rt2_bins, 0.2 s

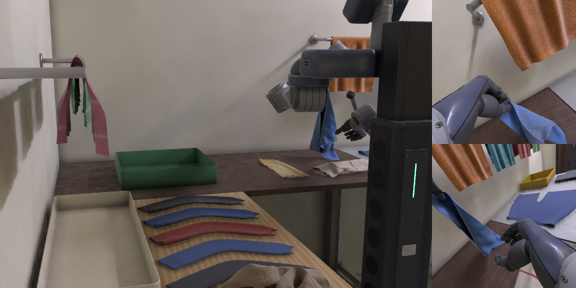R 428 -116 149, 80 31 -52, 35 -94 0, 34, tips 15 23 124, 21 71 125, 4 73 125, -12 71 122, -27 74 109. L 586 -108 306, 31 -9 -95, -95 0 -31, 0, tips 15 -38 126, 21 -52 126, 4 -50 126, -12 -47 122, -28 -49 110. Base. Camera -1286 880 468, 95 -26 -19, -26 -96 0

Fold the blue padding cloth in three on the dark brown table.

0 132 119 128 130 126 151 184 128 129 128 128 127 128 128 127 128 128 128 128 128 128 128 128 128 128 128 128 128 255 128 128 128 128 128 128 128 128 128 128 128 128 128 128 128 128 128 128
